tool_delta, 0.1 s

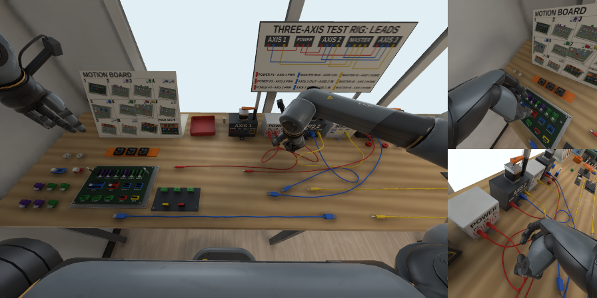R 236 478 399, -33 93 18, 94 30 15, 11, tips 18 27 108, 26 65 109, 6 44 75, -13 41 66. L -398 276 299, 25 97 -2, 88 -23 -42, 20, tips 16 -28 124, 25 -65 124, 6 -65 124, -13 -41 66. Base. Camera 559, 0 78 62, 100 0 0

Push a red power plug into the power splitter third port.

R484481507501495473501t500499500i500500500m500500500r500500499 L500501500500500500500t500500500i500499500m500499500r500500500 B500500500
